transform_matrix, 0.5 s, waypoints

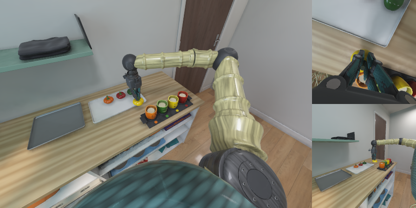R 661 -187 966, 1 0 -100, 13 -99 0, 10. Base. Head -29 45. Camera 121 -40 1436, 61 -34 -71, -49 -87 0
matrix: 0.991 0.134 0.008 0.661 0.134 -0.991 -0.001 -0.187 0.007 0.002 -1.000 0.966; gripper: 0.010
base: 0.000 0.000 0.000
head: -0.509 0.793

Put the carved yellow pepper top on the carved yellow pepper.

matrix: 0.913 -0.407 -0.001 0.625 -0.407 -0.913 -0.007 -0.286 0.002 0.007 -1.000 0.978; gripper: 0.007
